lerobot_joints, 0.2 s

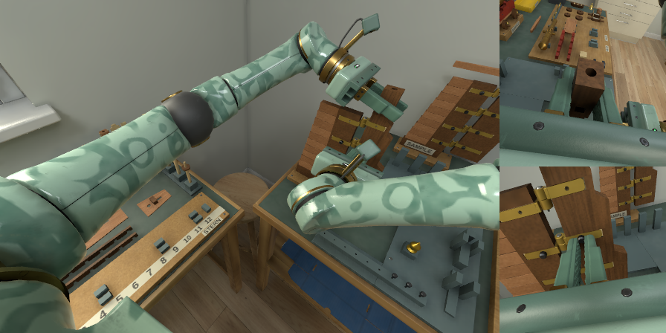R joints 110 -1 -121 101 69 -132 -6, 600 -9 177, 97 -23 -12, -23 -97 -1, 7. L joints 91 12 -57 50 -80 93 -97, 619 -30 276, -20 -93 -32, -98 21 0, 22. Torso joints 236. Base. Camera 182 39 483, 62 34 -71, 48 -88 0
{"right_j1.pos": 110.3, "right_j2.pos": -1.3, "right_j3.pos": -120.6, "right_j4.pos": 100.6, "right_j5.pos": 69.3, "right_j6.pos": -132.2, "right_j7.pos": -5.9, "right_grip.pos": 6, "left_j1.pos": 91.1, "left_j2.pos": 12.4, "left_j3.pos": -56.5, "left_j4.pos": 50.4, "left_j5.pos": -80.4, "left_j6.pos": 93.3, "left_j7.pos": -96.9, "left_grip.pos": 20, "t1.pos": 235.6, "forward.pos": 0.0, "left.pos": 0.0, "turn_left.pos": 0.0}

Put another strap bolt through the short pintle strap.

{"right_j1.pos": 110.4, "right_j2.pos": -1.2, "right_j3.pos": -120.5, "right_j4.pos": 100.7, "right_j5.pos": 69.3, "right_j6.pos": -132.3, "right_j7.pos": -5.8, "right_grip.pos": 0, "left_j1.pos": 91.1, "left_j2.pos": 12.5, "left_j3.pos": -56.5, "left_j4.pos": 50.8, "left_j5.pos": -80.4, "left_j6.pos": 93.4, "left_j7.pos": -96.5, "left_grip.pos": 18, "t1.pos": 235.6, "forward.pos": 0.1, "left.pos": 0.0, "turn_left.pos": 0.0}
